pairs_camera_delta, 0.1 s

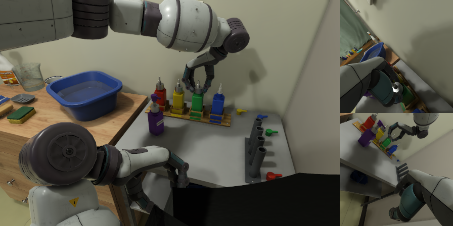R -11 186 429, 36 85 38, 68 -52 52, 50, tips 22 23 154, 30 93 155, 6 93 154. L 120 -108 805, 3 83 56, 88 25 -40, 29, tips 21 -31 153, 30 -80 155, 6 -79 154. Base. Camera 1306, -2 -82 -57

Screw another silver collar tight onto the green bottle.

R: position x=+0 y=+0 z=+0 grip=+1 thumb thumb_x=+0 thumb_y=+0 thumb_z=+0 index index_x=+0 index_y=-1 index_z=+0 middle middle_x=+0 middle_y=+0 middle_z=+0 | L: position x=+0 y=+1 z=-1 rotation rx=+0.3 ry=+15.3 rz=+10.5 grip=-3 thumb thumb_x=+0 thumb_y=+0 thumb_z=+0 index index_x=+0 index_y=+0 index_z=+0 middle middle_x=+0 middle_y=+4 middle_z=+0 | base forward=+0 left=+0 turn_left=+0.0
